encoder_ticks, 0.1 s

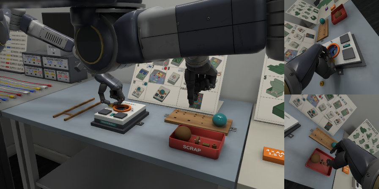R joints 97 100 -87 133 74 -57 45, 370 -294 154, 0 0 -100, 100 0 0, 12, tips 15 28 124, 15 66 126, 6 44 74, -10 40 66, -21 39 59. L joints 38 97 -115 104 102 -28 -15, 427 43 48, 0 0 -100, -31 95 0, 5, tips 18 -32 106, 18 -61 108, 6 -44 64, -10 -42 57, -22 -41 52. Torso joints 518. Base. Camera -270 -466 382, 83 45 -32, 48 -88 0
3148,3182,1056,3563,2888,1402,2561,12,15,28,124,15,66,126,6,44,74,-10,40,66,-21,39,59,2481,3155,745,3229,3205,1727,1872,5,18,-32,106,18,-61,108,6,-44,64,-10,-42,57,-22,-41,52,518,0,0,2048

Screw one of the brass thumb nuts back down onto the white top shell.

3148,3183,1056,3562,2889,1402,2560,12,15,27,124,15,66,126,6,43,74,-10,40,66,-21,39,59,2489,3082,814,3166,3308,1600,1620,0,17,-36,104,19,-54,105,7,-44,64,-11,-43,57,-21,-41,52,518,0,0,2048
